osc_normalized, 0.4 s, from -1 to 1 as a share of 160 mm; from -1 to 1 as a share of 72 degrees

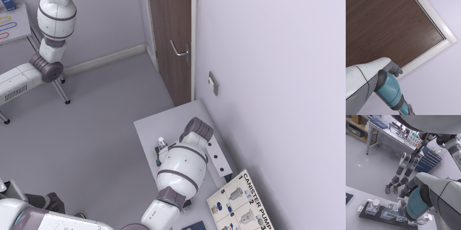R 592 -401 225, 3 -3 -100, -84 54 -4, 19, tips 20 38 153, 33 77 154, 8 77 154. L 822 49 769, 30 -96 -1, -96 -30 -2, 119, tips 21 14 152, 30 -130 154, 6 -130 154. Camera 312 -803 1458, 31 41 -86, 75 -66 -5

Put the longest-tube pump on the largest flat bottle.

[-0.001, 0.001, -0.257, -0.003, 0.008, 0.133, 0.95, 0.000, 0.000, 0.000, 0.000, 0.000, 0.000, 0.000, 0.000, 0.000, 0.000, 0.000, 0.000, 0.000, 0.000, 0.000, -1.00, 0.000, 0.000, 0.000, 0.000, 0.000, 0.000, 0.000, 0.000, 0.000]
